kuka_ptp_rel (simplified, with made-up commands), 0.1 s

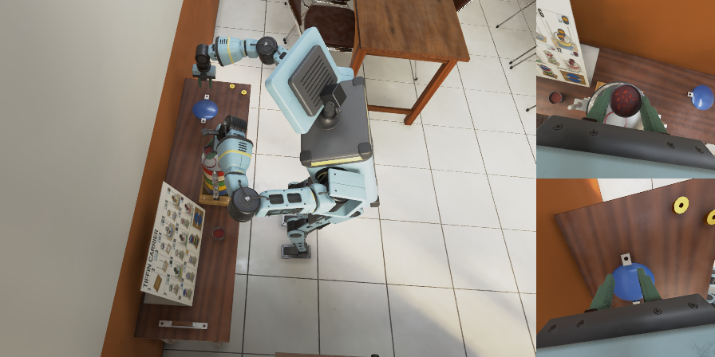R joints 112 42 -111 46 105 -74 -89, 618 -472 104, 0 0 -100, -100 -2 0, 40. L joints 123 20 -89 105 72 -90 -95, 528 38 291, 47 0 -88, 0 -100 0, 49. Torso joints 433. Base. Camera 383 841 1586, -7 -47 -88, -99 -4 10

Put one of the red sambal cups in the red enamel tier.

R: PTP_REL {A1 -0.01, A2 -0.05, A3 0.00, A4 -0.06, A5 0.01, A6 -0.01, A7 -0.01}
L: GRIP(45.8)
